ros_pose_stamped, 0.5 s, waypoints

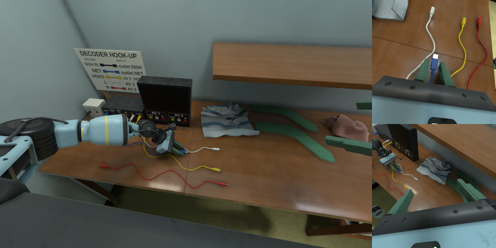R 407 -308 365, 69 40 -60, 68 -65 34, 110. L 492 86 16, 3 -68 -73, -100 -4 0, 26. Base. Head 9 47. Camera 168 12 562, 68 10 -73, 15 -99 0
right_pose: {position: {x: 0.4072, y: -0.3079, z: 0.3650}, orientation: {x: -0.792, y: -0.416, z: -0.447, w: 0.019}}
right_gripper: {position: 0.1100}
left_pose: {position: {x: 0.4919, y: 0.0855, z: 0.0156}, orientation: {x: 0.671, y: -0.643, z: 0.267, w: 0.255}}
left_gripper: {position: 0.0258}
base: {forward: 0.0000, left: 0.0000, turn_left: 0.000}
head: {pan: 0.151, tilt: 0.819}

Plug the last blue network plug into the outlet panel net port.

right_pose: {position: {x: 0.4073, y: -0.3079, z: 0.3651}, orientation: {x: -0.792, y: -0.416, z: -0.447, w: 0.019}}
left_pose: {position: {x: 0.4921, y: 0.0854, z: 0.0156}, orientation: {x: 0.671, y: -0.643, z: 0.267, w: 0.255}}
left_gripper: {position: 0.0000}
base: {forward: -0.0001, left: 0.0000, turn_left: 0.000}
